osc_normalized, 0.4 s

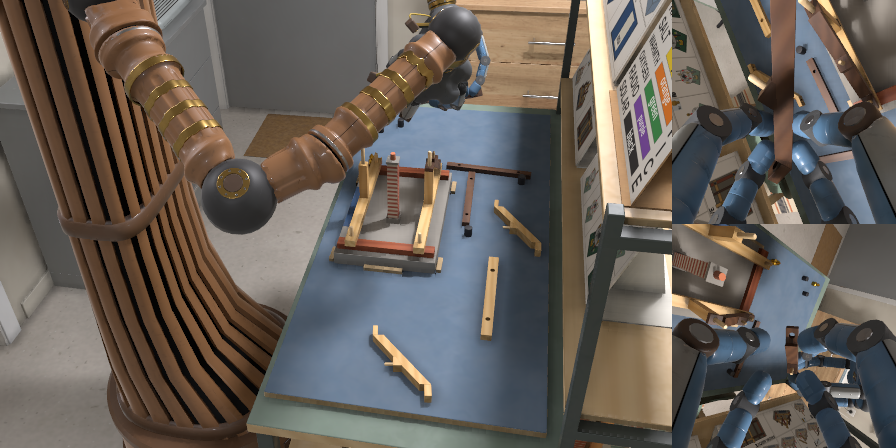R 587 -36 359, -27 65 -71, 38 75 54, 41, tips 0 -30 179, 30 0 178, 0 30 179, -31 0 179. L 650 146 271, 31 -53 -79, -94 -27 -19, 23, tips 0 21 178, 21 -1 179, 1 -21 179, -20 1 178. Base. Camera 759 -1334 1052, -21 76 -61, 97 23 -5

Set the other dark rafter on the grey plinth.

[0.005, 0.001, 0.003, 0.000, 0.000, 0.000, 0.58, 0.000, 0.000, 0.000, 0.000, 0.000, 0.000, 0.000, 0.000, 0.000, 0.000, 0.000, 0.000, 0.012, -0.392, 0.229, -0.033, -0.239, -0.205, 0.92, 0.000, 0.000, 0.000, 0.000, 0.000, 0.000, 0.000, 0.000, 0.000, 0.000, 0.000, 0.000, 0.000, 0.000, 0.000]
